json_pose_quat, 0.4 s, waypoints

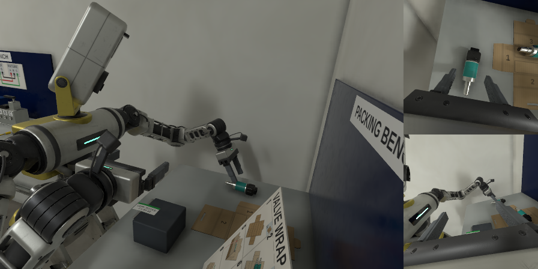R 353 -112 1152, -9 99 -10, 99 9 -7, 110. L 485 342 925, 50 -4 -87, -7 -100 0, 65. Base. Camera 637 -495 1382, -33 88 -33, 93 37 5
{"right": {"position": [0.353, -0.112, 1.152], "rotation": [0.510, -0.518, -0.532, -0.434], "gripper": 0.110}, "left": {"position": [0.485, 0.342, 0.925], "rotation": [0.009, 0.965, -0.036, 0.259], "gripper": 0.065}, "base": [0.000, 0.000, 0.000]}

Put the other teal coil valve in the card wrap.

{"left": {"position": [0.509, 0.340, 0.882], "rotation": [0.010, 0.965, -0.039, 0.259], "gripper": 0.056}}
